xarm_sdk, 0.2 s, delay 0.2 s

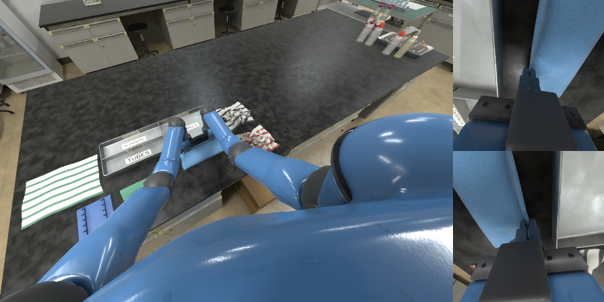R 653 -141 815, 0 0 -100, 99 15 0, 7. L 624 23 814, 0 1 -100, -99 -14 0, 2. Base. Head -21 59. Camera 94 -25 1590, 48 -19 -86, -36 -93 0
right.set_servo_cartesian([652.7, -140.7, 814.6, 179.9, 0.0, 98.5])
right.set_gripper_position(67)
left.set_servo_cartesian([623.7, 23.4, 814.3, 180.0, 0.4, -81.9])
left.set_gripper_position(16)
base.move(0.0, 0.0, 0.0)
head.move(-21.3, 59.0)

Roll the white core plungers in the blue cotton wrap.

right.set_servo_cartesian([650.5, -140.7, 803.6, 179.7, 0.1, 98.5])
right.set_gripper_position(58)
left.set_servo_cartesian([622.0, 23.6, 804.0, 179.9, 0.4, -81.9])
left.set_gripper_position(6)
base.move(0.0, -0.2, 0.0)
